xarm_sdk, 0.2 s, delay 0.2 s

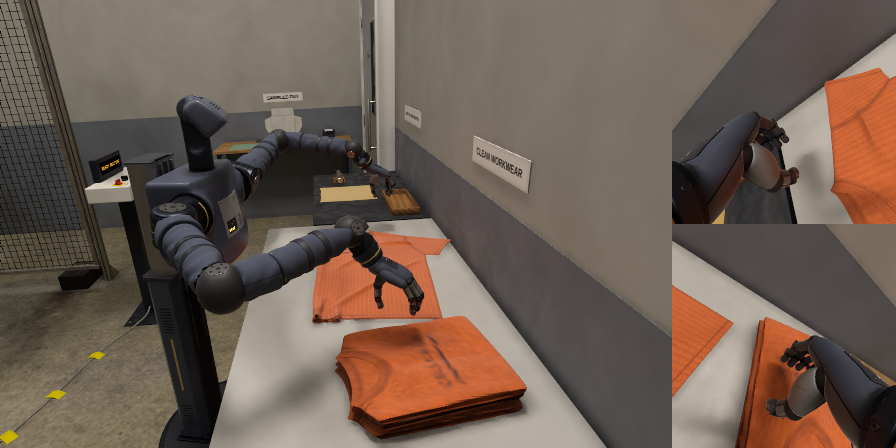R 610 -222 948, 0 0 -100, 100 1 0, 60, tips 15 9 124, 21 84 125, 4 84 125, -12 85 122, -28 87 109. L 530 551 990, 2 8 -100, -96 -28 -4, 40, tips 15 -19 124, 21 -75 125, 4 -74 125, -13 -75 121, -27 -77 109. Base. Camera 634 -1105 1499, -17 92 -36, 99 16 -5
right.set_servo_cartesian([610.0, -221.5, 948.2, 180.0, 0.0, 90.3])
right.set_gripper_position(535)
right.move_thumb(15.0, 8.9, 124.0)
right.move_index(21.2, 84.4, 125.3)
right.move_middle(4.2, 84.3, 125.3)
right.move_ring(-12.3, 84.9, 121.6)
right.move_little(-27.8, 86.8, 109.0)
left.set_servo_cartesian([529.9, 551.2, 990.3, -177.7, 4.4, -73.5])
left.set_gripper_position(358)
left.move_thumb(15.1, -18.9, 124.2)
left.move_index(20.8, -74.6, 125.3)
left.move_middle(4.0, -74.1, 125.1)
left.move_ring(-12.6, -75.2, 121.4)
left.move_little(-27.3, -76.9, 108.9)
base.move(0.0, 0.0, 0.0)

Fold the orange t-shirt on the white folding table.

right.set_servo_cartesian([610.3, -221.6, 948.0, 179.9, 0.1, 90.3])
right.move_thumb(15.1, 9.0, 124.0)
right.move_index(21.3, 84.0, 124.8)
right.move_middle(4.1, 84.5, 125.3)
right.move_ring(-12.3, 85.0, 121.5)
right.move_little(-27.3, 86.7, 109.7)
left.set_servo_cartesian([501.5, 561.4, 954.3, -179.5, 2.9, -72.2])
left.move_thumb(15.2, -18.9, 124.2)
left.move_index(20.8, -74.4, 125.3)
left.move_middle(4.1, -74.2, 125.1)
left.move_little(-27.5, -76.3, 109.4)
